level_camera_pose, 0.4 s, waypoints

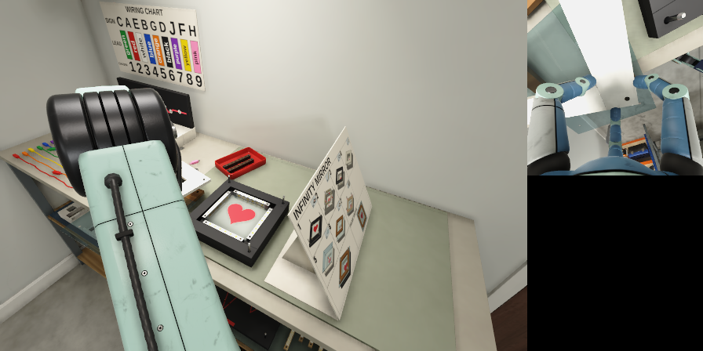R -321 510 502, 4 100 0, 6 0 -100, 59, tips 0 -39 146, 32 19 146, -32 19 145. Base. Camera 1445, 2 61 79, 100 -3 0
R420627375504600500506500400059t500500500i500500500m500500500 B500500500

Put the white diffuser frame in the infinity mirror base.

R426620377504600500472501404044t500536485i458475473m541474474
